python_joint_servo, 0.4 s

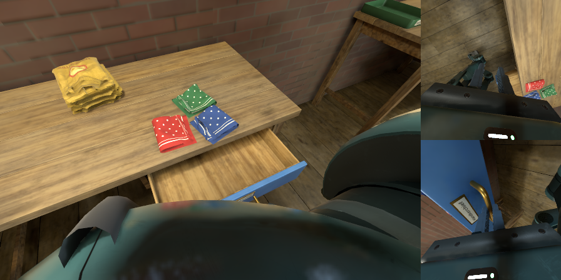R joints 18 68 -109 121 -73 -57 41, 211 -203 721, 75 39 -53, -57 -1 -82, 10. L joints 97 90 -64 131 112 -109 -78, 282 347 1094, 7 -5 -100, 83 -55 9, 29. Torso joints 385. Base. Head -25 52. Camera 98 -32 1306, 56 -26 -79, -42 -91 0
right.servo_j([0.307, 1.182, -1.910, 2.120, -1.283, -0.989, 0.720])
right.gripper.move(0.010)
left.servo_j([1.692, 1.578, -1.115, 2.290, 1.958, -1.907, -1.358])
left.gripper.move(0.029)
torso.move(0.385)
base.move(0.000, 0.000, 0.000)
head.move(-0.437, 0.906)

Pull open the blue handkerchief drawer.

right.servo_j([0.265, 1.184, -1.929, 2.126, -1.331, -1.025, 0.733])
right.gripper.move(0.005)
left.servo_j([1.693, 1.581, -1.115, 2.292, 1.959, -1.907, -1.359])
